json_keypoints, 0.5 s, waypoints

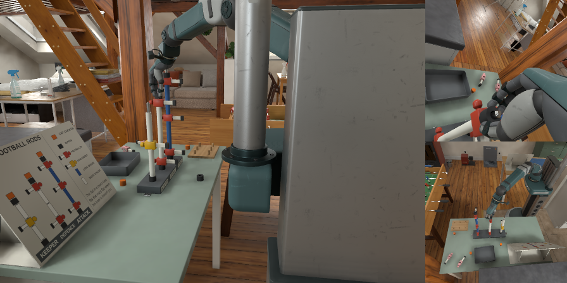R 615 536 340, 0 0 -100, 73 68 0, 21, tips 15 27 124, 22 64 125, 4 63 125. Base. Camera -554 165 504, 95 13 -28, 13 -99 0
{"arm": {"points": [614.6, 536.5, 460.3, 599.6, 522.1, 340.3, 629.8, 550.4, 340.3], "thumb": [15.3, 27.1, 124.3], "index": [21.6, 63.7, 125.2], "middle": [3.8, 63.2, 125.5]}, "base": [0.0, 0.0, 0.000]}

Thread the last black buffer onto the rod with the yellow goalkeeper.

{"arm": {"points": [613.8, 536.6, 461.0, 591.4, 515.6, 341.0, 637.2, 557.0, 341.1], "thumb": [15.2, 18.5, 124.3], "index": [21.6, 75.0, 125.2], "middle": [3.9, 75.5, 125.5]}, "base": [0.0, 0.0, 0.001]}
